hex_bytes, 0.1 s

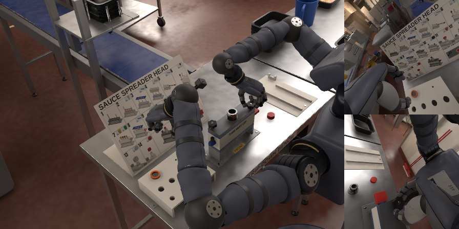R 212 906 1068, 0 100 0, 100 0 -5, 28, tips 15 23 124, 24 67 126, 7 65 126, -10 40 66, -21 39 59. L -95 822 863, 0 100 0, 79 0 -62, 44, tips 15 -17 124, 24 -76 125, 6 -76 125, -10 -40 66, -22 -39 59. Base. Camera 1070, -6 66 75, 100 9 0

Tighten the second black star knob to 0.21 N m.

7FA8018017FD802A6BE4D80B8437DA7FC7DA7EF8017E57E88008007F38007F37F3800800800800800800892800800800800800800800800800800800800800800800800800800
